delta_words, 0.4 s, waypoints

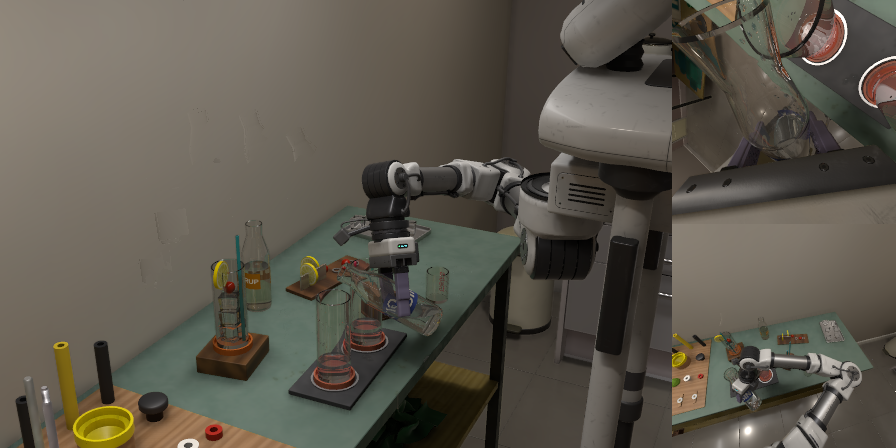R 97 700 1286, 8 90 -43, -29 43 85, 58. Base. Camera 1701, 0 39 92, 100 1 0

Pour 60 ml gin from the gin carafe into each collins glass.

R up 1 close 9
